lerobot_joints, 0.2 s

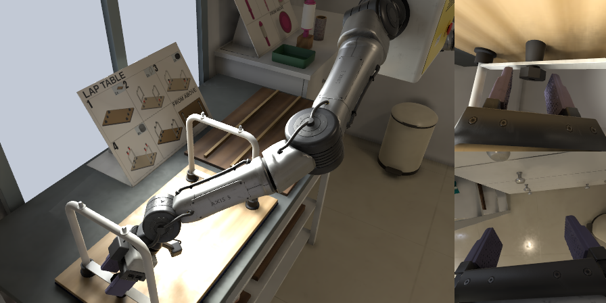R joints -56 41 14 137 -152 56 15, 201 -377 25, 42 6 -91, 14 -99 0, 94. L joints -34 69 22 53 68 -29 24, 243 923 73, 35 56 -75, -85 53 0, 50. Torso joints 348. Base. Camera -226 1188 760, 46 -65 -60, -81 -58 1
{"right_j1.pos": -55.7, "right_j2.pos": 40.7, "right_j3.pos": 14.1, "right_j4.pos": 137.0, "right_j5.pos": -151.9, "right_j6.pos": 55.6, "right_j7.pos": 15.0, "right_grip.pos": 100, "left_j1.pos": -33.5, "left_j2.pos": 68.7, "left_j3.pos": 21.6, "left_j4.pos": 52.7, "left_j5.pos": 67.5, "left_j6.pos": -29.0, "left_j7.pos": 23.5, "left_grip.pos": 53, "t1.pos": 348.0, "forward.pos": 0.0, "left.pos": 0.0, "turn_left.pos": 0.0}

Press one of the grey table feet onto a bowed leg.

{"right_j1.pos": -55.8, "right_j2.pos": 40.6, "right_j3.pos": 14.1, "right_j4.pos": 137.0, "right_j5.pos": -152.0, "right_j6.pos": 55.6, "right_j7.pos": 15.0, "right_grip.pos": 100, "left_j1.pos": -41.8, "left_j2.pos": 67.4, "left_j3.pos": 28.4, "left_j4.pos": 59.0, "left_j5.pos": 62.8, "left_j6.pos": -29.7, "left_j7.pos": 29.6, "left_grip.pos": 53, "t1.pos": 348.0, "forward.pos": 0.0, "left.pos": 0.0, "turn_left.pos": 0.0}
